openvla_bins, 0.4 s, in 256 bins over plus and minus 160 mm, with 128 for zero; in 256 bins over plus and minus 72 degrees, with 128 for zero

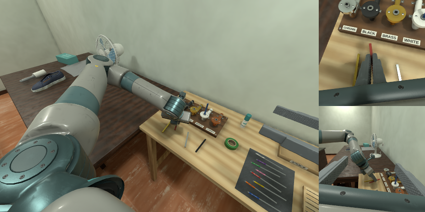R 301 36 348, -66 -43 61, 75 -33 58, 128. L 101 89 748, 17 32 93, 95 20 -24, 6. Camera 600, 0 -76 -65

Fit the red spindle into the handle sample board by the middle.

128 128 128 128 128 128 255 128 119 128 128 128 128 0
